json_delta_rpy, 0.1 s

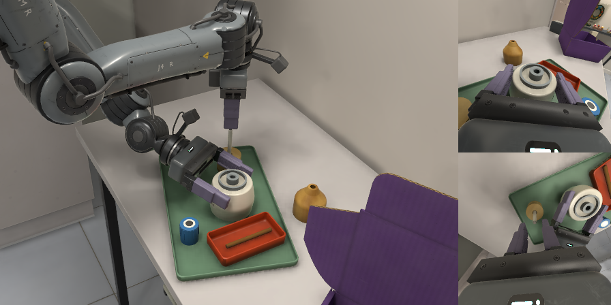R 332 81 137, 0 1 -100, 3 -100 -1, 32. L 344 -46 63, 86 -46 -22, -48 -88 0, 84. Base. Camera 319 -773 704, 1 79 -61, 100 1 4

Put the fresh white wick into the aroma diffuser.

{"right": {"position": {"x": 0.1, "y": 0.1, "z": -4.5}}, "left": {"grip": 0.76}}
